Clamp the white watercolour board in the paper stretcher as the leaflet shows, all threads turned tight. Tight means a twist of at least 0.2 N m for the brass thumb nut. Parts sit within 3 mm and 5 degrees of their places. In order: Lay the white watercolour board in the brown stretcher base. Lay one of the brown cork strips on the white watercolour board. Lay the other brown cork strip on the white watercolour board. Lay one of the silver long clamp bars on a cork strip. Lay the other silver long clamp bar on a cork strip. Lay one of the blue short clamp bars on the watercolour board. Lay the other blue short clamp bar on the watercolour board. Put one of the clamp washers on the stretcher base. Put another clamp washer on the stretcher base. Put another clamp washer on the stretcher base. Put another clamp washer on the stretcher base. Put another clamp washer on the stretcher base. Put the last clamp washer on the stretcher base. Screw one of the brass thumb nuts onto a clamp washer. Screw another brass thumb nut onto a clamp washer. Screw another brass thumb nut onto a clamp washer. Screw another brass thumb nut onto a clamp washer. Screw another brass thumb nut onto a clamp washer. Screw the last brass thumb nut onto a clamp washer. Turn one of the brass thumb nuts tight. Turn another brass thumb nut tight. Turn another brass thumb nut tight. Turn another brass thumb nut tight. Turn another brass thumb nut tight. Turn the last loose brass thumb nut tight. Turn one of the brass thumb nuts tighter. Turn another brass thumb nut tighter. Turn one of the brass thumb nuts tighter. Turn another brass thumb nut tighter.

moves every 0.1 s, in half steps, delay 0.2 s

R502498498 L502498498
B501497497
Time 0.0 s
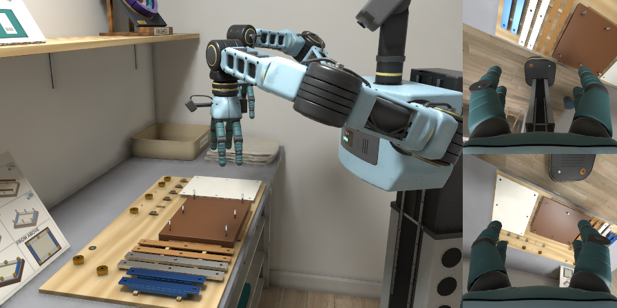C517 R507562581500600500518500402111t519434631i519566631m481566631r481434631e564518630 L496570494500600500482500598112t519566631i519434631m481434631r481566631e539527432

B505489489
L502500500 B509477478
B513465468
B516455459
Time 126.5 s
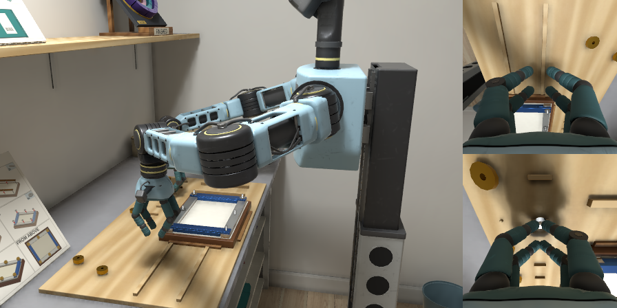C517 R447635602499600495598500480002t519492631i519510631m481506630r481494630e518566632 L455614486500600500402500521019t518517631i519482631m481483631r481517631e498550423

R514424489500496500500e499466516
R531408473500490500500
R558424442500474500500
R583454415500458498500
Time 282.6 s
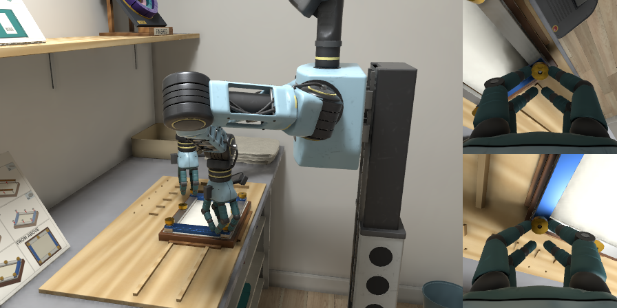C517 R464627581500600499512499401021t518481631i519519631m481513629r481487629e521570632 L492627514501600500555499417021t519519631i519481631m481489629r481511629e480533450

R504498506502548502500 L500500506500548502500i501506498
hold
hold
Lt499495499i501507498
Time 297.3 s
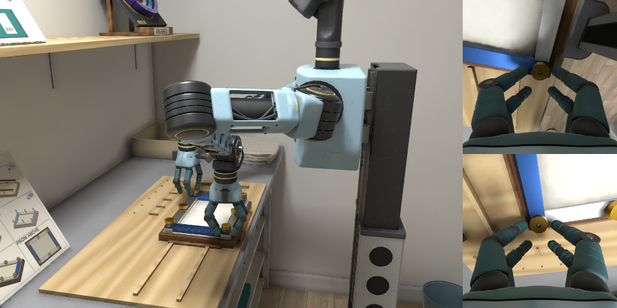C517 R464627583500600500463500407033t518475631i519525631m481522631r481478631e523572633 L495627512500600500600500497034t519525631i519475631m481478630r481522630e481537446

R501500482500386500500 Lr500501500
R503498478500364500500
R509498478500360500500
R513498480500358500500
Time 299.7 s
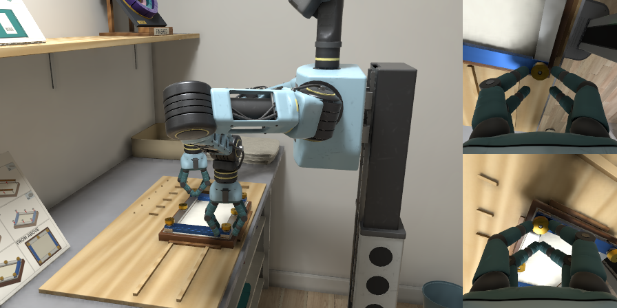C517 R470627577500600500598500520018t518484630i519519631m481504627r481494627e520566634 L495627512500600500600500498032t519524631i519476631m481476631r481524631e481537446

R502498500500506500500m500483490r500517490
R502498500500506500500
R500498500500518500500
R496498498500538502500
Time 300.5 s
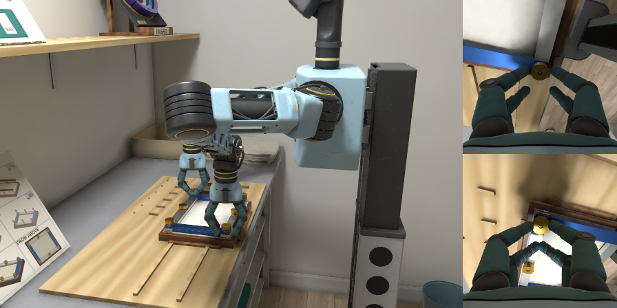C517 R469627577500600500600500498019t517484630i519519631m481504627r481494627e520566633 L495627512500600500600500498032t519524631i519476631m481476631r481524631e481537446

hold
hold
R504498506500502500500t501518492i499469484m500484491r500516491
Ri499470485
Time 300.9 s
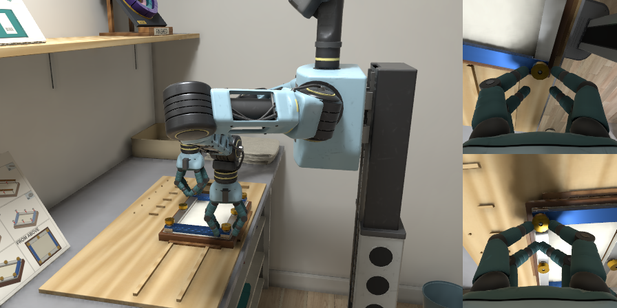C517 R467627576500600499596499473017t518485630i519519631m481504627r481494627e519567632 L495627512500600500600500498032t519524631i519476631m481476631r481524631e481537446

Ri499470485m500485491r500515491
Rt501513495i499477490m500488494r500511494
Rt500505498i500492497m500496498r500504498
R504498506502498500500t500499500i500501500m500501500r500499500
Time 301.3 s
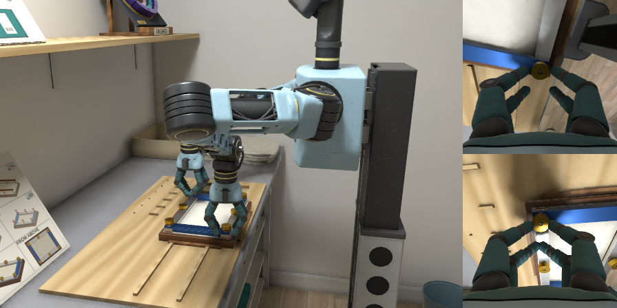C517 R467627576500600499596499472019t518484631i519519631m481505627r481493627e520567633 L495627512500600500600500498032t519524631i519476631m481476631r481524631e481537446

R504498504502496500500t500497500i500503500m500503500r500497500
Rt500495500i500504500m500505500r500496500
R504500502500496500500t501493500i500506499m500513502r500489502
R504500502500496500500t501494500m500514503r500488503
R504500500500496500500t501498500i500501500m500512503r500489503
R502498500500496500500i500498500
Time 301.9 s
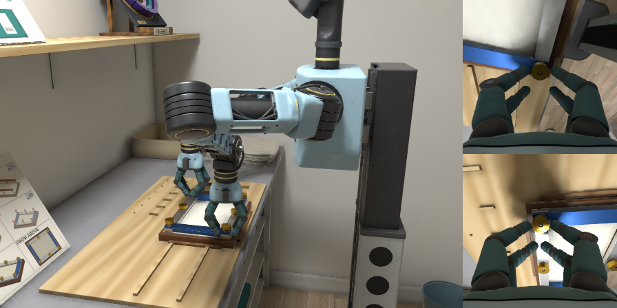C517 R467627577500600500596499473029t518479631i519524631m481510628r481488628e520567633 L495627512500600500600500498032t519524631i519476631m481476631r481524631e481537446

R502498500500496500500m500504501r500496501
R504498500500488500500m500503501
R510500500500452500500
R516500499500420500500t500505500i500494500m500495500r500505500
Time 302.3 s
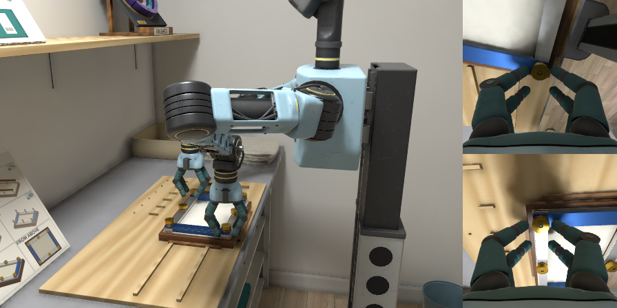C517 R467627577501600499597499476032t519476631i519525631m481522630r481478631e520567633 L495627512500600500600500498032t519524631i519476631m481476631r481524631e481537446

R514500499500428500500t500508500i500492500m500493500r500507500
R508498498500458500500t500505499i500491498m500490498r500509498
Rt500512495i500480492m500480492r500520492
Rt500518491i500469484m500472485r500529485
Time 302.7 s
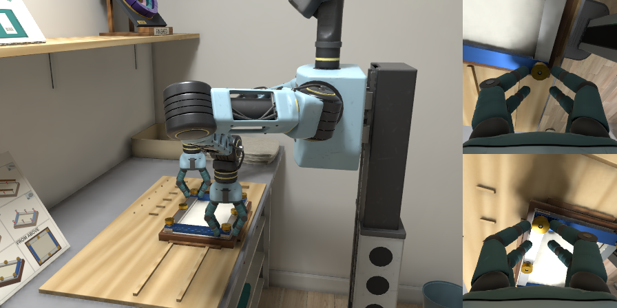C517 R469627577501600500599499511024t519480631i519521631m481520631r481480631e520566634 L495627512500600500600500498032t519524631i519476631m481476631r481524631e481537446

Rt500519491i500467482m500475485r500526485
Rt500520491i500465481m500480488r500520488
R500498500500502502500
R500498500500504502500
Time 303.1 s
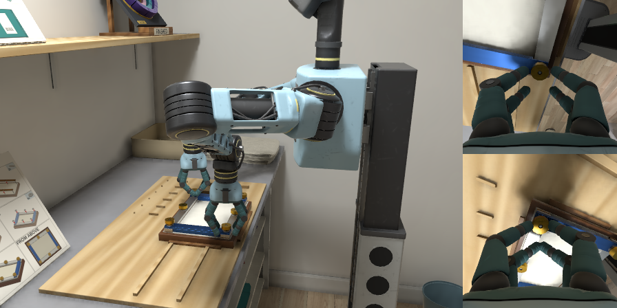C517 R469627577501600500599499517018t519484629i519519631m481505626r481495626e520566634 L495627512500600500600500498032t519524631i519476631m481476631r481524631e481537446

R500498500500506502500
R500498500500506500500
R500498500500506500500
hold
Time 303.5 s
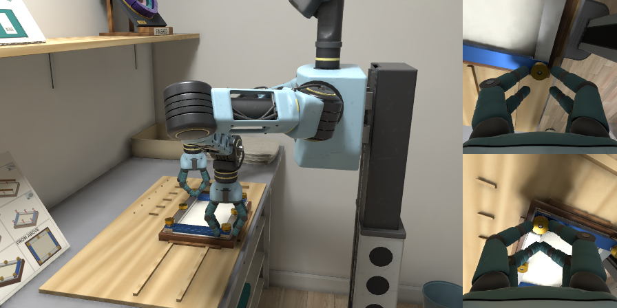C517 R469627577500600499599500514018t519484629i519518631m481505626r481495626e520566634 L496627512500600500600500498032t519524631i519476631m481476631r481524631e481537446

R500498500500504500500
R500498500500504500500
R500498500500506502500
R500498500500512502500
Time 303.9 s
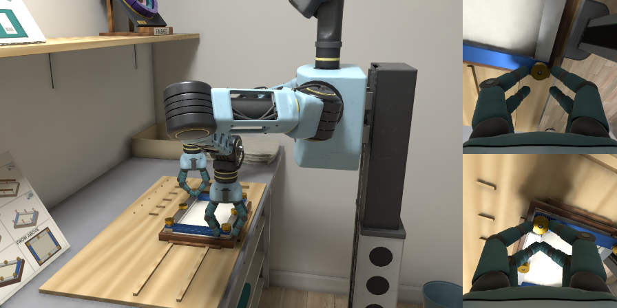C517 R469627577501600499599499512018t518484629i519518631m481505626r481495626e520566634 L496627512500600500600500498032t519524631i519476631m481476631r481524631e481537446

R494498500500546502500e496500496
R488498502500576500500
R490498502500570500500
hold
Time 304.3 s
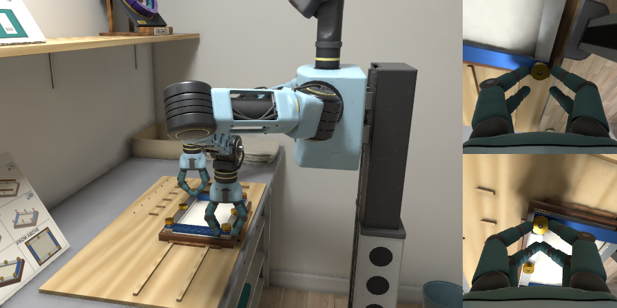C517 R469627577500600499600500496018t518484629i519519631m481505626r481495626e520566634 L495627512500600500600500498032t519524631i519476631m481476631r481524631e481537446

hold
R500498498
hold
Rt501515494i500472487m500485492r500515492 L500498500
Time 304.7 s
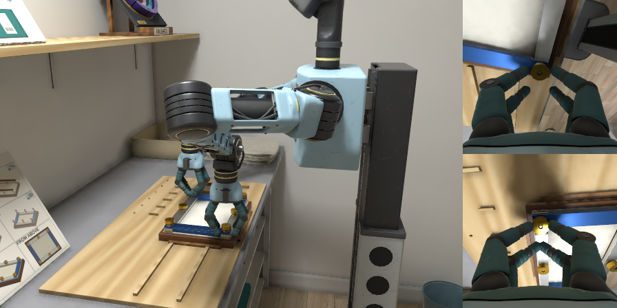C517 R468627577500600499596499473019t517484629i519519631m481505626r481495626e520567633 L496627512500600500600500498032t519524631i519476631m481476631r481524631e481537446

R502498496500498500500t500505499i500490497m500495498r500505498 L502486500
R502498496500494500500t500499500i500501500m500501500r500499500 L500472500500496500500
R502498496500490500500t500497500i500503500m500503500r500497500 L492458504500484500500
R504498498500488500500t501495500i500504500m500505500r500495500 L480456507500468500500
R504500500500486500500 L461466515500440500500
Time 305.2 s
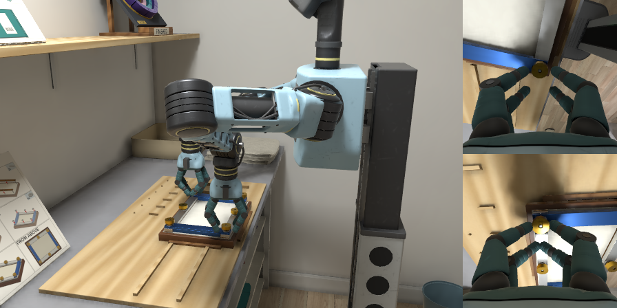C517 R468627577500600499597499476023t517482630i519521631m481507627r481493627e520567633 L495624512500600500600500499032t519524631i519476631m481476631r481524631e481536446

R504500500500486500500t500499500 L449482522500412500500e496494512
R504500500500486500500t500499500m500509502r500491502 L437494528500390500500e491500522
R504496500500486500500t501499500m500511503r500490503 L429498533500380500500e487504530
R504486500t501498501m500511503r500490503 L425500533500376500500e487508530
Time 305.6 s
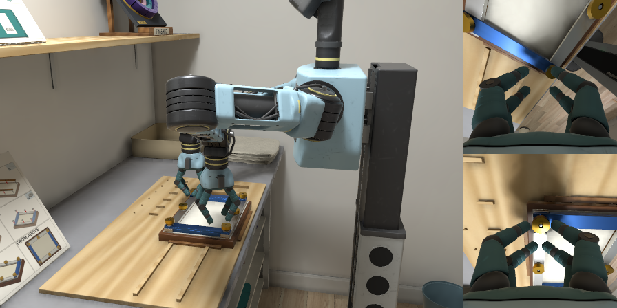C517 R468627577501600499599499484030t517478630i519524631m481511627r481489627e520566633 L488619515500600500593500538032t519524631i519476631m481476631r481524631e482533445

R504470498500494500500t501498501r500493502 L425498533500374500500
R512458490500486500500m500504502r500495502 L427498531500374502500
R525454481500470500500m500503501r500497501 L429498531500378502500
R545466466500440500500 L435498527500390502500
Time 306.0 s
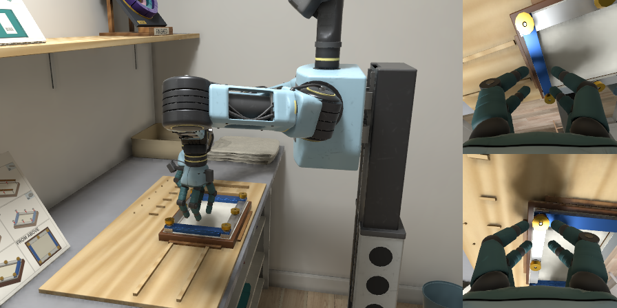C517 R468624577501600499599499490032t518476631i519525631m481522630r481478630e519566633 L475619521501600500541500591032t519524631i519476631m481476631r481524631e479534450

R562480452500414500500 L445502524500404502500
R576492439500392500500 L459508518500428502500e491506530
R585498431500382500500 L474516511500452502500e493506524
R589500429500378500500 L488518506500476502500
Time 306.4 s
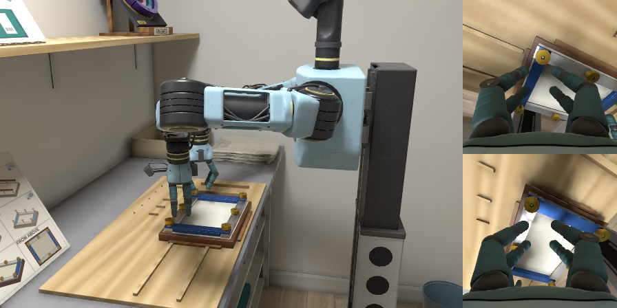C517 R476619570500600500596500527032t518476631i519525631m481524631r481476631e519563634 L463619526501600500477500597032t519524631i519476631m481476631r481524631e477536455

R589500429500378498500 L496514502
R587498429500378498500 L500508500502498502500
R583500433500382498500
R574500441500394500500
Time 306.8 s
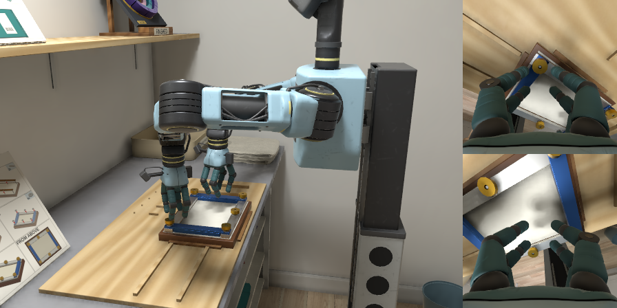C517 R491619558500600500552500585032t518476631i519525631m481524631r481476631e516563631 L461622527500600500462500592032t519524631i519476631m481476631r481524631e476537458

R564502450498410500500
R547512464498436498500 L504498500
R531524477500460498500
R514526489500480498500
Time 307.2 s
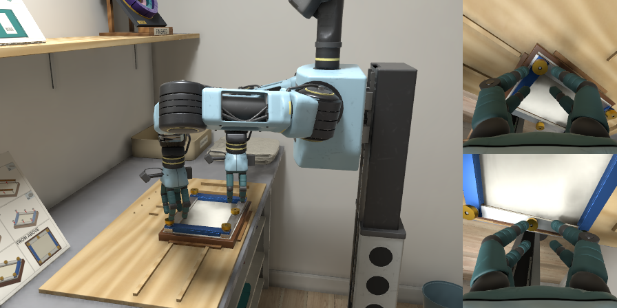C517 R503619548500600501492499600032t518476631i519525631m481524631r481476631e511563624 L460622527500600501462499592032t519524631i519476631m481476631r481524631e476537458

R506520496
hold
hold
hold
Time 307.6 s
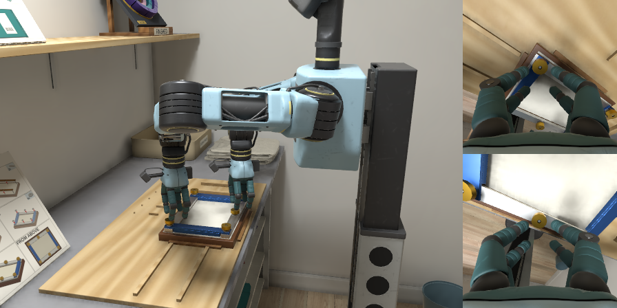C517 R506623546501600501479499598032t518476631i519525631m481524631r481476631e510565621 L461622527500600501462499592032t519524631i519476631m481476631r481524631e476537458

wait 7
R502500502
hold
hold
hold
R504506498500502502500 L502506500498498500500
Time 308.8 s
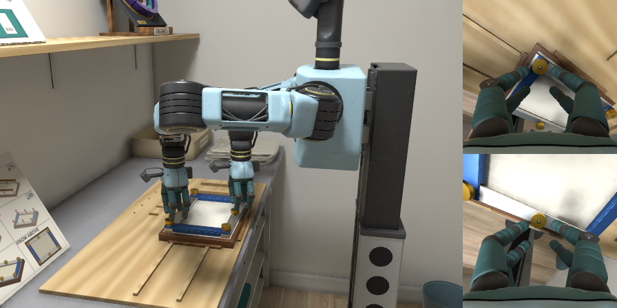C517 R506623546501600501479500598032t518476631i519525631m481524631r481476631e511565622 L461622527500600501462499592032t519524631i519476631m481476631r481524631e476537458

R506514498498504504500 L502512502498496500500
R506520498 L504520502
R504522500t500505500i500493499m500495500r500505500 L502520502t500494500i500505500m500506500r500494500
R502518500t500503500i500496499m500497500r500503500 L502518500t500497499i500503499m500504499r500497499
R502514500t500509497i500485495m500486496r500514496 L502514500t500491497i500514496m500515495r500485496
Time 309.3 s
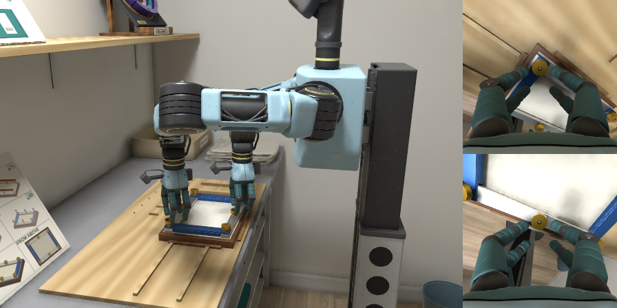C517 R507626546500600500481500598032t518476631i519525631m481524631r481476631e511566622 L461624527500600500460500592032t519524631i519476631m481476631r481524631e476538459

R502508500500502500500t500505500i500495500m500496500r500504500 L502508498t500496500i500504500m500505500r500496500
R502504498500504500500t500499501i500502501m500497501r500503501 L502504500500502500500t500502501i500497501r500497501
Rm500499502r500501502 L502502498500504500500m500500502r500499502
R500502500500504500500t500498500m500497501 L502500500500506500500t500497499i500504499m500503499r500497499
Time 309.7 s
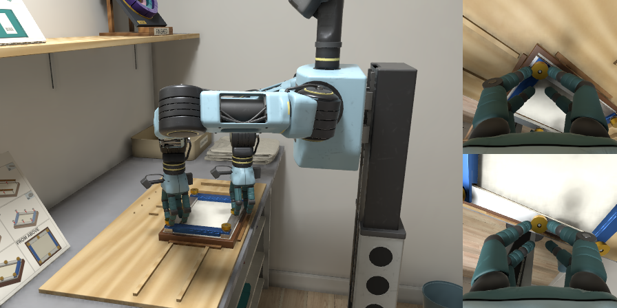C517 R507628546499600500481500598021t518481630i519518630m481515629r481485629e512567622 L461627527500600500460500592021t519519630i519481630m481486629r481515629e476540460

R500500500500506500500t500509497i500487496m500489496r500511496 L502498498500506500500t500487496i500519494m500516493r500484493
R502498500500506500500t500519493i500474489m500478489r500522489 L504498500500506500500t500479491i500531486m500527485r500473485
R504498498500506500500t500524489i500466481m500471481r500530481 L504498498t500478490i500532483m500527484r500473484
R502498498500504500500i500468482m500478486r500522486 L502498500500506500500t500477490i500532483
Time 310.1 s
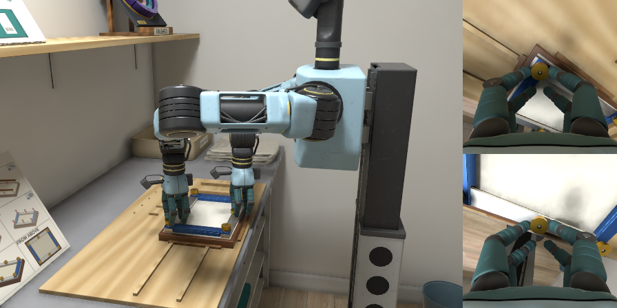C517 R506629545499600500484500599022t518480631i519519631m481513630r481487631e512567621 L461627527500600500463500593021t519518630i519481630m481489629r481511629e476540460

R502498500500506500500t500523489i500467481r500522486 Lm500521487r500479487
R502498498500510500500t500523490m500479487 L504498498500510500500
R502498494500536500500 L504498494500536500500
R502498490500564500500 L504498488500566500500
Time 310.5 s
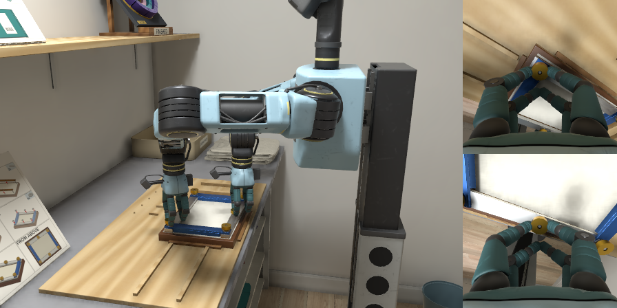C517 R506629545500600500487500599018t518482630i519517630m481505627r481495627e512568621 L461627527500600500466501594018t519517630i519482630m481495627r481505627e476540460

R500498488500584502500 L505498486500586500500
R499498486500592502500 L503498486500588502500
R497498486500594502500 L500498490500562502500
R496498488500588500500 L500498494500532500500
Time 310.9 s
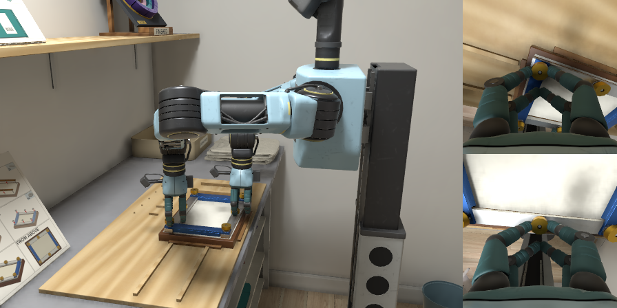C517 R506629544500600500518500598018t518482630i519517630m481505627r481495627e512570620 L461627526500600499497501600018t520517630i519483630m481495627r481505627e476540458

R498498492500562500500
R500498496500532500500
hold
R502498500
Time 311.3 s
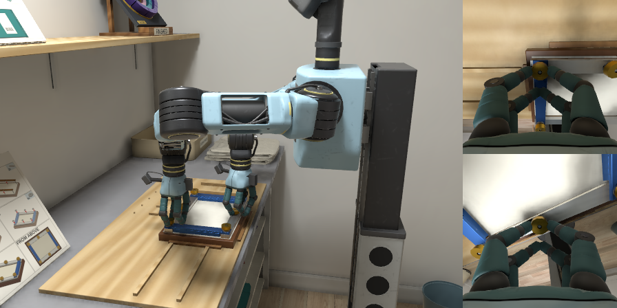C517 R505629542500600500564500577018t517483630i519517630m481505627r481495627e513575617 L461627524500600499524500597019t520517630i519483630m481495627r481505627e477540457

hold
R502498500500506500500 L502498500500504502500e500492502
R500498498500526500500 L502498496500522502500
R496498496500548502500 L500498494500542500500i501533482
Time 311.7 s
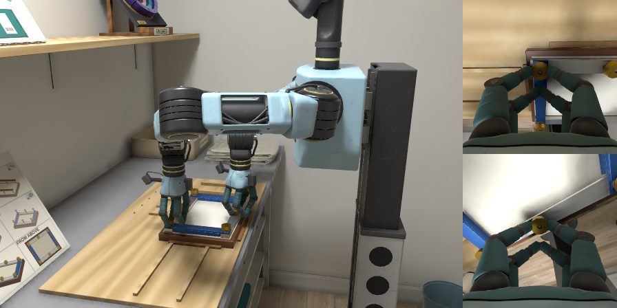C517 R505629542500600500567500574018t517482630i519517630m481505627r481495627e513575617 L461627524500600499524500597019t520517630i519483630m481495627r481505627e477540457

R494498494500564502500 L498498492500556500500
R492498494500570500500 L498498490500562500500
R492498496500572500500 L496498492500564500500t498478490i501533482
R492498496500568500500i499466482 L496498492500560500500i501533482
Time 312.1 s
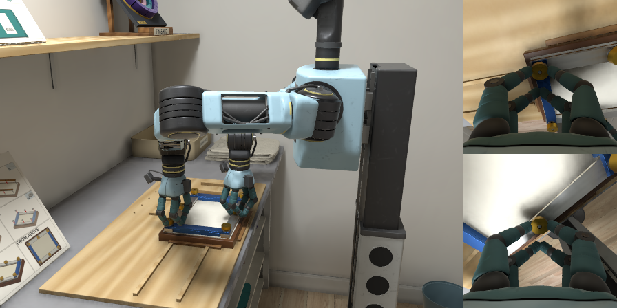C517 R504629541500600500584500554018t517482630i519517630m481505627r481495627e514577616 L461627523500600499546500589019t520517630i519482630m481495627r481505627e477539456

R494498498500548502500i499466481 L498498494500542500500i501533482
Rt502523490i498466481 Li502533482
Ri498466481 Li502533482
R502498500500504500500i498465481 Li502533482
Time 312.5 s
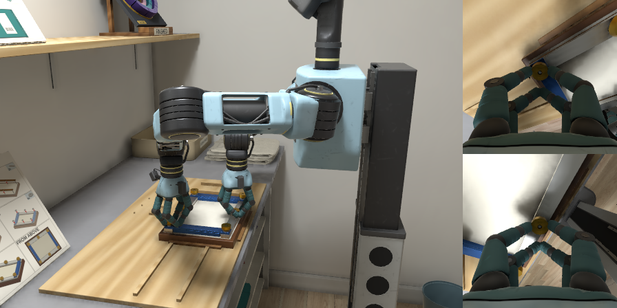C517 R503629540500600500598500522019t516482630i519518631m481505627r481495627e515580615 L460627522500600500571500571019t520517630i519482630m481495627r481505627e477540455

Ri498465481 L502498500i502533482
Ri498465480 Li502533482
Rt501517493i498473487m500484491r500516491 Lt499483493i502526488m500516491r500484491
R502498506502496500500t500506498i499491497m500494497r500506497 L502498500500498500500t500494498i501509497m500506497r500494497
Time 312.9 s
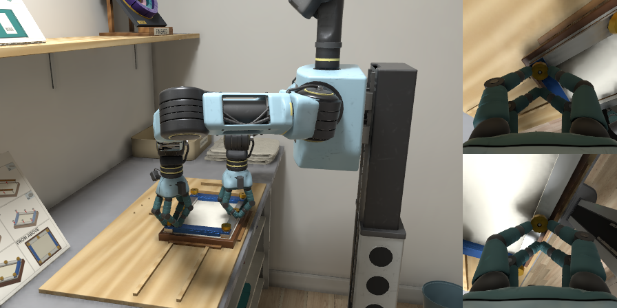C517 R503629539500600500598500520018t517483630i519517631m481505627r481495627e515580615 L460627522500600500571500570019t520518630i519482630m481495627r481505627e477540455

R502498506502492500500t500499500i500502500m500501500r500499500 L504498500500492500500t500501500i500499500m500499500r500501500
R502498506502488500500t500497500i500504500m500503500r500497500 L504498502500488500500t500503500i500497500m500497500r500503500
R504500506500486502500t500495500i500505500m500505500r500495500 L504498502500486500500t499504500i500495500m500495500r500505500
R504500504500484502500t501493500i500505500m500512502r500488502 L504498502500486500500t499506500i500493500m500488502r500512502
R506500502500484500500m500513503r500486503 L504498502500486500500i500496500m500487503r500513503
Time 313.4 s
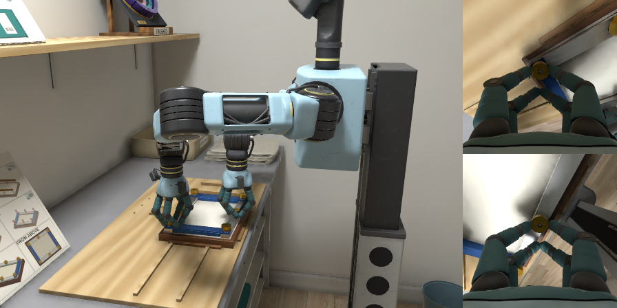C517 R503628540500600501597500523024t517480631i519521631m481507627r481493628e515580615 L460627522500600500569500573024t520520631i519480631m481493627r481508627e477540455

R506498500500484500500t501499500i500501500m500511503r500488503 L504498502500486502500t499501500m500488503r500511503
R504496500500486500500m500507502r500492502 L504496502500488502500m500492502r500507502
R504486500m500505501 L502482502500492500500r500504501
R504472502500494500500 L504466506500492500500m500497501r500503501e502478500
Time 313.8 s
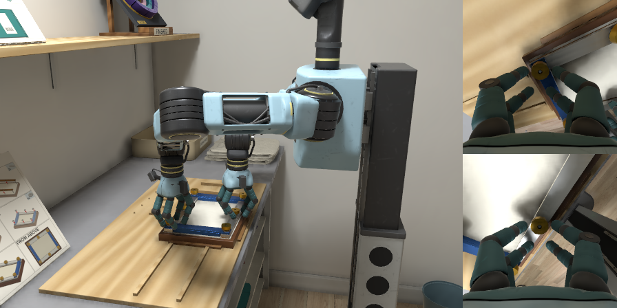C517 R503629540500600500595500532034t518474631i519525631m481519630r481480630e514579615 L460627522500600500562500578034t519526631i519475631m481481630r481519630e477540455

R506454512500488500500 L507456526500476500500
R509446528500474500500r500499500 L514456553500454500500
R516458557500446500500 L520468593500422500500
R525478583500418500500 L525484621500396500500
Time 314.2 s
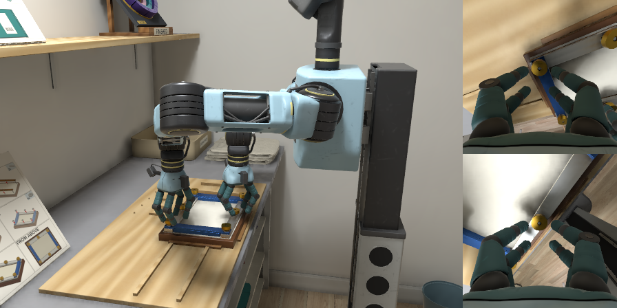C517 R504624541500600500593500537033t518476631i519524631m481524631r481477631e513577616 L460623524500600500556500583033t519524631i519475631m481476631r481523631e477537456

R530492603500394500500 L529496633500388500500
R534498613502386500500 L527502623500394500500
R532498605502392498500 L522512593500420500500
R529500589502406498500 L516524559502448502500
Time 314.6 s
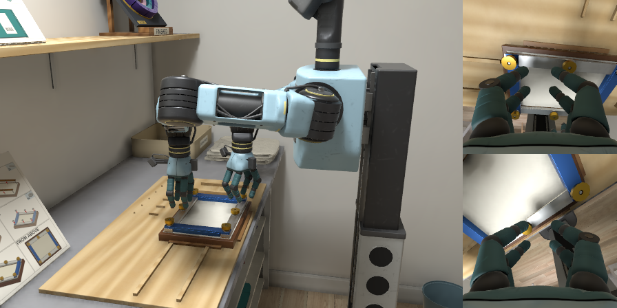C517 R507619553499600500569501573032t518476631i519524631m481524631r481476631e518571628 L464619542500600499505501600033t519524631i519475631m481476631r481524631e475537472

R522508563502430498500 L509526526502474502500
R512516541502452500500 L504520508
R507518520502474500500
R504514508
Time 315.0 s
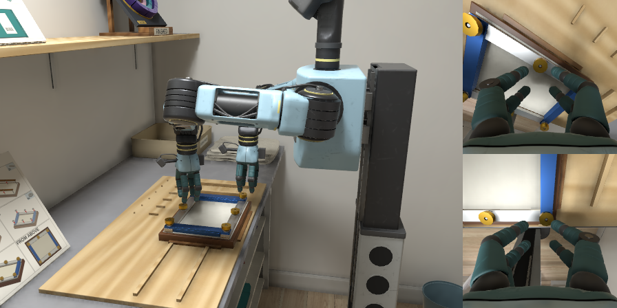C517 R512619570499600500517501599032t518476631i519524631m481524631r481476631e530564644 L467622555500600499467501594033t519524631i519475631m481476631r481524631e475540484

R502508502
hold
hold
hold
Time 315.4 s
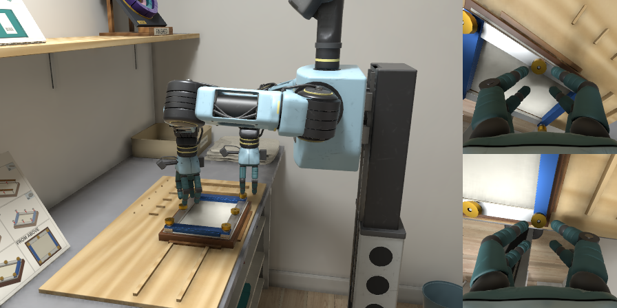C517 R513622573499600500505500600032t518476631i519524631m481524631r481476631e533563646 L467624555500600499466500594033t519524631i519475631m481476631r481524631e475540485

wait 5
R502500496 L502500496
hold
hold
R500498498
hold
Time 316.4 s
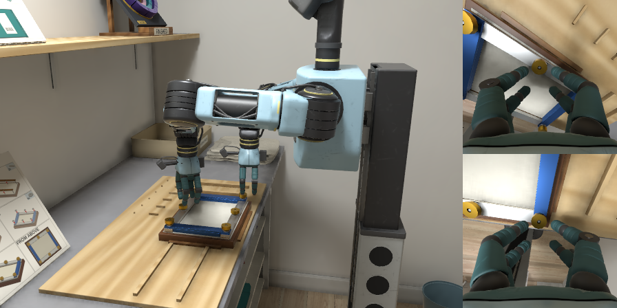C517 R512622573499600500505500600032t518476631i519524631m481524631r481476631e533564646 L467624555500600500466500594033t519524631i519475631m481476631r481524631e475540484

hold
R502506496500502500500e498496500 L502504498500496500500
R504512496500502498500 L502510498502494498500
R504520496 L502518498
R504522496t500505500i500493500m500495500r500506500 L502522498t500495500i500505500m500506500r500494500
R502518496t500503500i500496499m500497500r500503500 L502520498t500489500i500511500m500511500r500489500
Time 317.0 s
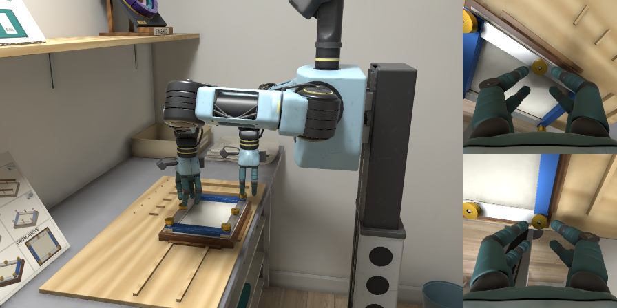C517 R512623573500600500506500600032t518476631i519524631m481524631r481476631e533563646 L467624555500600500464500593033t519524631i519475631m481476631r481524631e475541485

R502514498t500509498i500485495m500486496r500514496 L502514498t500494501i500506501m500505500r500498500
R502508498500502500500t500504500i500495500m500496500r500505500 Lt500495499i500509498m500509497r500491497
R502504498498504500500t500501501i500501501m500497501 L502504496500502502500t500488494i500520491m500519491r500480491
R500500496500506500500t500498501m500499502r500501502 L502502496500504500500t500480490i500532483m500529483r500469483
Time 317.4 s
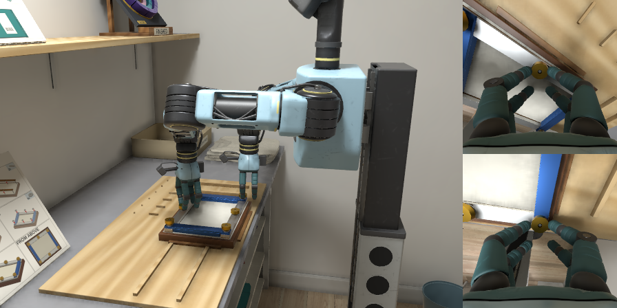C517 R513627572500600500506500600023t518480630i519519630m481519630r481481630e533565645 L467628555501600500463500593022t519518631i519481631m481483631r481517631e475543485

R500500498500506500500m500497501r500502501 L502500496500506500500t500479490i500531483m500524485
Rt500509497i500485495m500489496r500512496 L502500496500506500500t500477490i500532483m500521488r500479488
R502498498500504502500t500519493i500472488m500477488r500524488 L502500496500506500500m500520488r500480488
R502498496500506502500t500524489i500465481m500471482r500530481 Lt500478490i500532482
